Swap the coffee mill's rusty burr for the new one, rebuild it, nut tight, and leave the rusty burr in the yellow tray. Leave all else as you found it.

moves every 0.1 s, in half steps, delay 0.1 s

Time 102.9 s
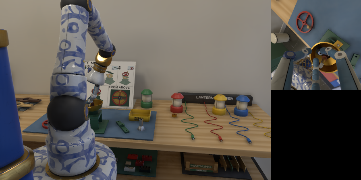C516 R443590512460591498591540499027t500478646i519511647m481511646e455491447

R508512501t500502501i498499500m502499500e484500503
R512522501t500505498i492496497m507496497
R512526501t500501500i498500500m501499500
R514526501502500500500
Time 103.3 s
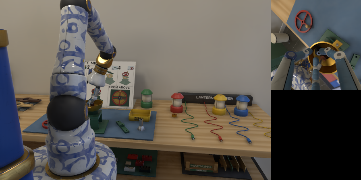C516 R444593512460591498591540499019t500482646i515509646m485509645e454491448

R510522501
R504516500
Ri501500500
R504504502
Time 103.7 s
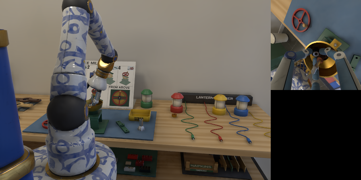C516 R445596512460591499591540500023t500480646i517510647m483510646e455492450

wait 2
Rt500502500i498499500m502499500
Rt500504500i496498500m504498500
Rt500504500
Rt500504500i496498500m504498500
Rt500504500i496497500m504498500
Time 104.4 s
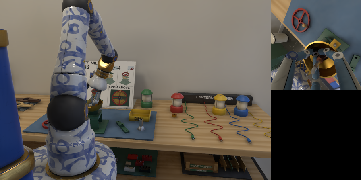C516 R445596512460591499591540500016t500483646i514508647m486508647e455493450

Rt500505500i500499500m500501500
R502504500t500501500i498499499m502499499
Rt500504498i493496497m507496497
Rt500506497i490494495m510494495
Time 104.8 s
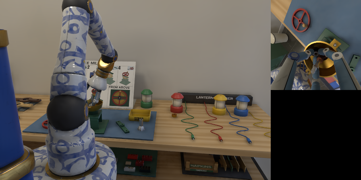C516 R445596512460591499591540500015t500485647i514508647m486508647e455492450

Rt500506497
hold
hold
hold
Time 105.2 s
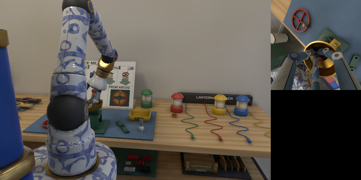C516 R445596512460591499592540500014t500486646i514508647m486508647e455492450

R500504502
R498500502
R498498500
R502496500
R502492502
